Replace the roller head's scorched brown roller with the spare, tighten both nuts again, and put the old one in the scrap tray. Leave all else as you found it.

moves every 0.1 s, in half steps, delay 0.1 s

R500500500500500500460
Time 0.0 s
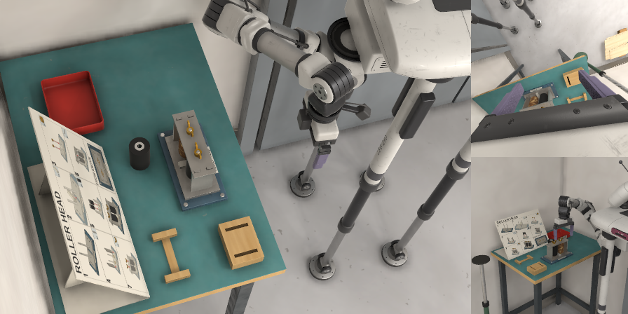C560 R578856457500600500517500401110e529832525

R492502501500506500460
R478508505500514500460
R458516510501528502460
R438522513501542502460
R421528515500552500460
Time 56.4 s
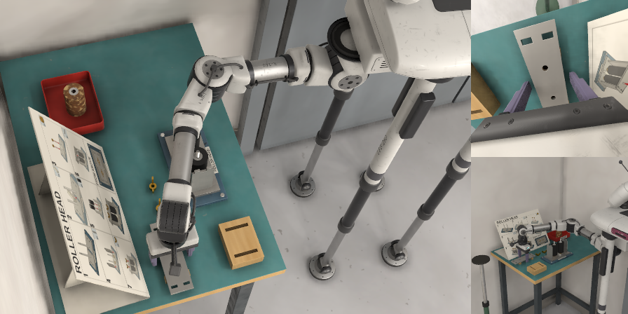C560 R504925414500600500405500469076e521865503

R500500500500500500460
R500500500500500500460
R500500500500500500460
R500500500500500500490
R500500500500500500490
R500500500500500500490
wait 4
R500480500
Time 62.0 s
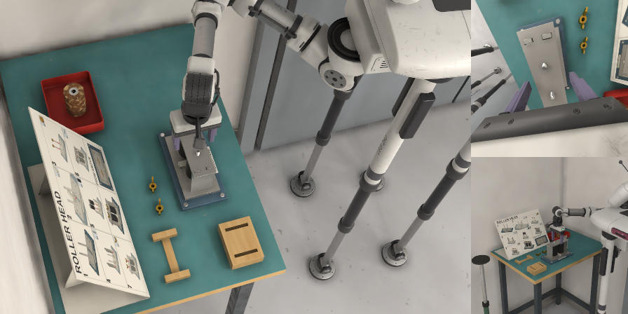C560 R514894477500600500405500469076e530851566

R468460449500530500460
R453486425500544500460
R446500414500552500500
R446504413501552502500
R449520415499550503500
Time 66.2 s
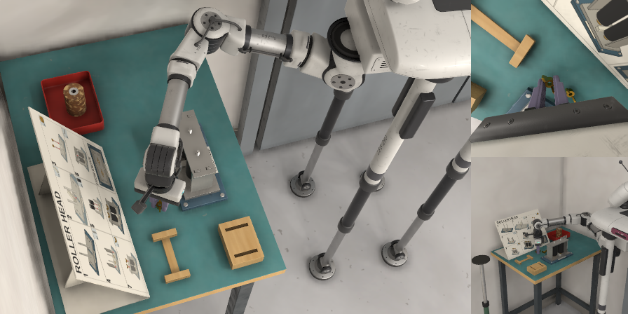C560 R496917446500600500405500532016e520855534

R500402500
R503402503502498499500
R511406510502492499500
R529426531500476500500
R548448553500458500500
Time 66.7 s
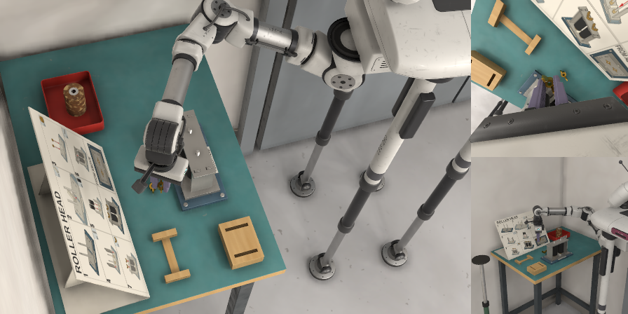C560 R497893447500600500405500530016e523845533

R560474565500448500500
R564492570502444499500
R563502568501446497500
R556506561501454497500
R538516540501468497500
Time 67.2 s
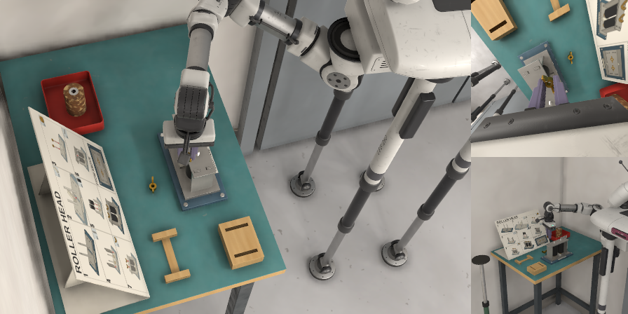C560 R512886463499600500401499484016e527843552

R520524520501484497500
R508520507499494498500
R501508502500498500500
hold
hold
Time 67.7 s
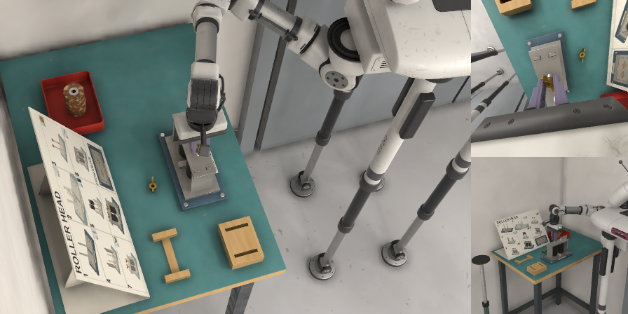C560 R517890469500600500405500469016e528846558

hold
hold
hold
R502506499
R502512499
R500514500
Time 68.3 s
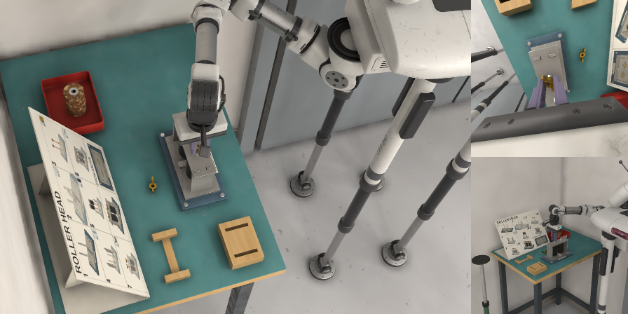C560 R518891469500600500405500469016e528846558

R498514501
R500516500
R500514500
R500508500
hold
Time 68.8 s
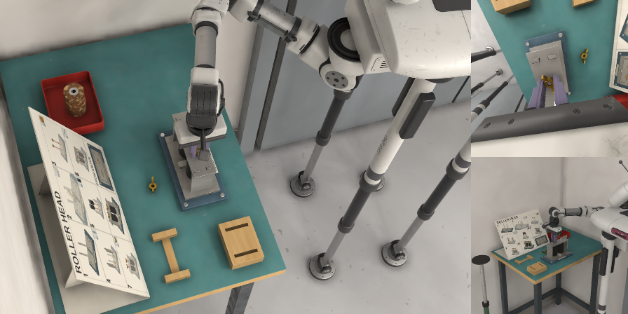C560 R517894469500600500405500469016e528848559

hold
R500504500500544500500
R500504500500582500528
R500504500500562500500
hold
hold
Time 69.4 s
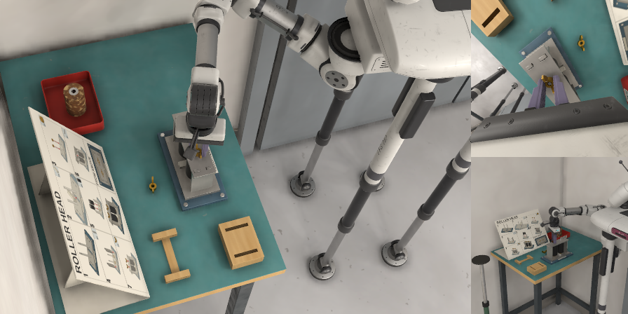C560 R517894469500600500400500507016e529844559

hold
hold
R499498498
R488498483500496500500
R475498469500492500500
